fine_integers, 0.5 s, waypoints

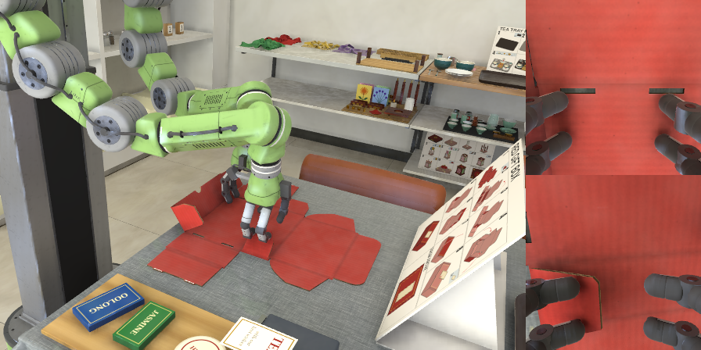R 585 -24 30, -1 17 -99, -4 99 17, 44, tips 18 -31 131, 18 30 131, -18 30 131, -18 -30 130. L 477 88 16, 0 0 -100, 100 1 0, 70, tips 19 43 145, 18 -44 145, -18 -43 145, -18 44 145. Base. Camera 948 -790 551, -40 81 -42, 88 47 6
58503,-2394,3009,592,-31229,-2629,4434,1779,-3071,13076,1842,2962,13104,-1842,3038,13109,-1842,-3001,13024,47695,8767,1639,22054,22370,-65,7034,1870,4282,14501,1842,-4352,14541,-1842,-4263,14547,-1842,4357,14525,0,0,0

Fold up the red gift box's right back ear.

58477,-1120,354,585,-31312,-1972,4338,1838,-2952,13061,1842,2954,13112,-1842,3047,13139,-1842,-2960,13092,47490,8845,568,22043,22402,-4,5476,1874,4286,14498,1842,-3557,14622,-1842,-4665,14550,-1842,4763,14624,16,2,0
